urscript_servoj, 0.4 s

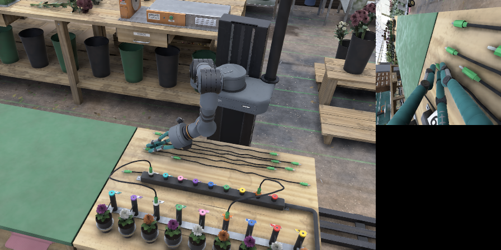R joints 43 -67 60 136 -105 62 33, 432 -251 820, 15 -80 -58, -90 13 -41, 15. Torso joints 735. Base. Camera 1415 286 1861, -73 -27 -63, -36 93 2
servoj([0.7573, -1.1703, 1.0532, 2.3736, -1.8362, 1.0741, 0.5846])
rq_move(225)
set_torso([0.735])
set_base([0.000, 0.000, 0.0000])

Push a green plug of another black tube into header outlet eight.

servoj([0.7675, -1.1130, 0.8922, 2.4080, -1.8039, 0.9992, 0.4664])
rq_move(255)
set_torso([0.733])
set_base([0.000, 0.000, 0.0001])
